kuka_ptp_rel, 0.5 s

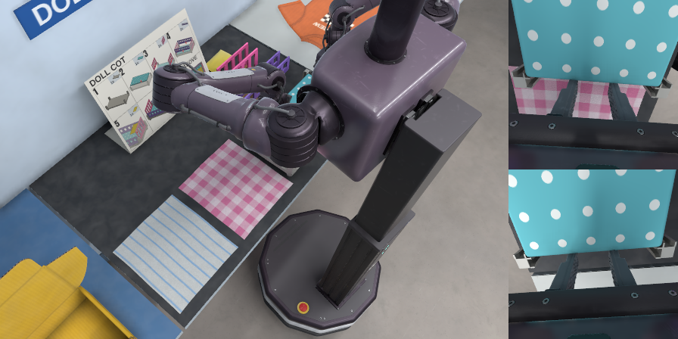R joints 88 65 -125 116 -58 -17 39, 346 -292 92, 0 -2 -100, 99 14 0, 40. L joints 82 18 -118 114 -67 -19 103, 295 51 94, -1 3 -100, -99 -15 0, 40. Torso joints 843. Base. Camera -219 595 1203, 37 -35 -86, -68 -73 0

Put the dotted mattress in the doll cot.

R: PTP_REL {A1 -7.44, A2 -2.34, A3 1.92, A4 -5.08, A5 4.82, A6 -1.76, A7 -3.61}
R: GRIP(40.2)
L: PTP_REL {A1 -4.06, A2 -1.18, A3 -2.85, A4 -5.14, A5 4.16, A6 -2.69, A7 -4.11}
L: GRIP(39.8)
SET_torso({t1 1.4})
